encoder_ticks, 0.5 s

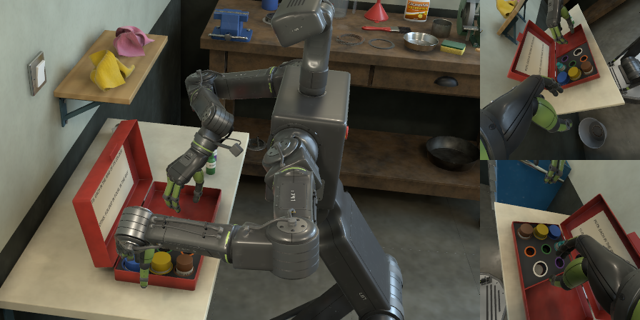R joints 73 13 -85 128 -136 84 -117, 303 95 968, 0 1 -100, 66 75 1, 45, tips 15 17 125, 24 77 126, 7 77 125, -10 40 66, -21 39 60. L joints 55 102 -61 111 129 -65 -69, 321 401 1004, 1 0 -100, -35 94 0, 63, tips 15 -8 125, 24 -85 126, 7 -86 126, -10 -40 66, -22 -39 60. Torso joints 441. Base. Camera -25 1432 1965, 12 -84 -53, -98 -17 5
2883,2193,1081,3508,503,3002,722,45,15,17,125,24,77,126,7,77,125,-10,40,66,-21,39,60,2677,3210,1355,3311,3512,1304,1263,63,15,-8,125,24,-85,126,7,-86,126,-10,-40,66,-22,-39,60,441,0,0,2048

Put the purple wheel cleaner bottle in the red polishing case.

2884,2429,1118,3624,525,3000,743,43,15,18,124,24,77,125,6,76,125,-10,40,67,-21,39,60,2677,3210,1355,3310,3512,1303,1262,63,15,-7,125,24,-85,126,7,-86,126,-10,-40,66,-21,-39,60,441,0,0,2048
